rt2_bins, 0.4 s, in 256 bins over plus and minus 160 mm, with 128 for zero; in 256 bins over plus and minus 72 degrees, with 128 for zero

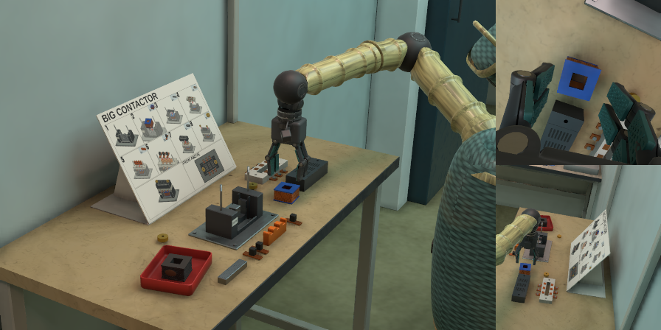R 626 -105 84, 0 1 -100, 100 1 0, 69. Camera -101 1670 937, 39 -83 -40, -90 -43 1

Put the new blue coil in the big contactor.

0 128 127 123 128 128 128 99
